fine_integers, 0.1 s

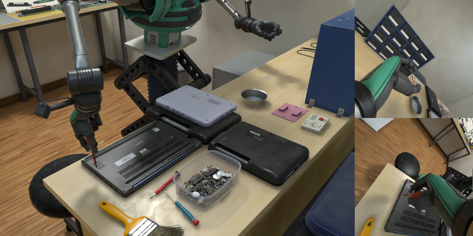R 204 -649 99, 22 6 -97, -93 31 -19, 10, tips 16 32 124, 24 58 125, 6 56 125, -10 43 56, -22 42 51. L 363 211 207, 37 -93 -2, -93 -36 -3, 42, tips 15 -18 124, 23 -75 126, 6 -75 125, -10 -40 66, -21 -39 60. Base. Camera 765 -1092 584, -47 72 -51, 84 54 -2
20391,-64905,9940,-17227,23609,-1149,978,1624,3232,12415,2423,5837,12534,624,5584,12478,-984,4349,5584,-2158,4229,5051,36307,21097,20692,14876,-10496,14888,4179,1451,-1808,12449,2323,-7485,12555,588,-7489,12541,-1017,-4043,6612,-2140,-3876,5964,0,0,0

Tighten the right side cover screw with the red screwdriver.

20466,-64928,9906,-22325,18809,-431,57,1724,4832,11915,2280,4938,12180,603,5197,12274,-994,4358,5571,-2118,4236,5049,36320,21126,20671,14873,-10494,14887,4202,1455,-1816,12451,2321,-7490,12553,586,-7495,12537,-1022,-4052,6563,-2108,-3878,5962,3,4,3
